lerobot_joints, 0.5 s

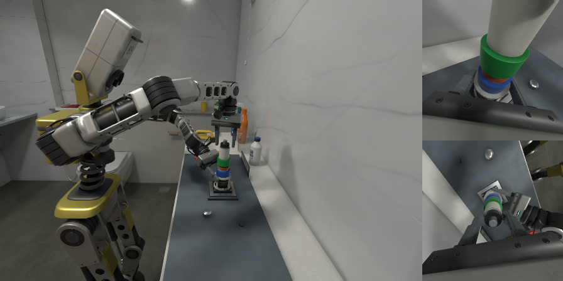R joints 119 -2 -118 54 -50 87 154, 520 6 245, 0 -1 -100, -96 29 0, 56. L joints 75 39 -95 109 -156 31 58, 519 5 98, 62 -62 -48, -71 -70 -1, 71. Torso joints 475. Base. Camera 414 -752 539, 6 93 -35, 100 -5 4
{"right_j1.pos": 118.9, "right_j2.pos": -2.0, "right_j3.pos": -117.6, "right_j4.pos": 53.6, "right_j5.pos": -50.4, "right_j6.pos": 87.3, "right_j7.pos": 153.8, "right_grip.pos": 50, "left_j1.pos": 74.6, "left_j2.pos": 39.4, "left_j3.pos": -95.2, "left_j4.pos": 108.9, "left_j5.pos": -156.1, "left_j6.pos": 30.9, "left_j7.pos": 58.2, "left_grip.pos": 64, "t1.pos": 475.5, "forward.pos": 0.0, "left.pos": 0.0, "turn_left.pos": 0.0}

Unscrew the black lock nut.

{"right_j1.pos": 118.7, "right_j2.pos": -1.8, "right_j3.pos": -117.5, "right_j4.pos": 53.6, "right_j5.pos": -50.3, "right_j6.pos": 86.9, "right_j7.pos": 153.7, "right_grip.pos": 21, "left_j1.pos": 74.4, "left_j2.pos": 38.7, "left_j3.pos": -96.3, "left_j4.pos": 107.8, "left_j5.pos": -155.3, "left_j6.pos": 31.1, "left_j7.pos": 57.7, "left_grip.pos": 55, "t1.pos": 474.8, "forward.pos": 0.0, "left.pos": 0.0, "turn_left.pos": 0.0}
